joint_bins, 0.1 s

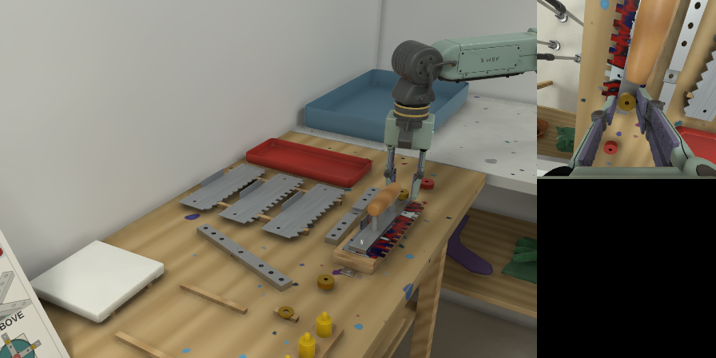R joints 66 109 -77 126 -67 89 -54, 590 10 881, 0 0 -100, 89 45 0, 32. Torso joints 577. Base. Camera 67 890 1366, 65 -63 -43, -70 -71 0

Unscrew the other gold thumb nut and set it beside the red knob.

128 129 128 128 128 127 170 68 128 128 128 128
